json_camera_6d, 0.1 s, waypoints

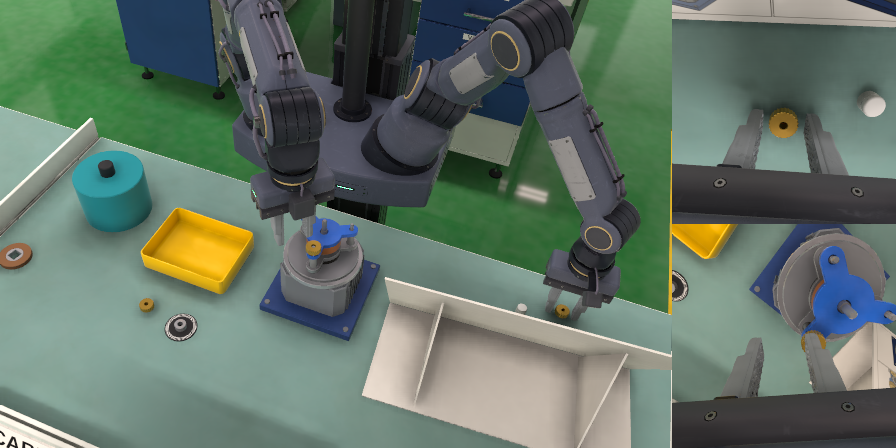R -66 12 939, -4 66 75, 91 -28 30, 36. L 409 152 1099, -5 67 74, -94 -29 20, 36. Base. Camera 916, 4 -67 -74
{"right": {"position": [-0.066, 0.012, 0.939], "rotation": [-0.403, -0.699, 0.590, 0.914, -0.276, 0.297], "gripper": 0.036}, "left": {"position": [0.409, 0.152, 1.099], "rotation": [-0.346, 0.683, -0.643, -0.937, -0.286, 0.201], "gripper": 0.036}, "base": [0.000, 0.000, 0.000]}

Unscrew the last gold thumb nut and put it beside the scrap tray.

{"right": {"position": [-0.058, 0.011, 0.937], "rotation": [-0.326, -0.720, 0.613, 0.944, -0.217, 0.247], "gripper": 0.036}, "left": {"position": [0.408, 0.152, 1.099], "rotation": [-0.337, 0.692, -0.638, -0.941, -0.276, 0.197], "gripper": 0.036}, "base": [0.000, 0.000, -0.001]}
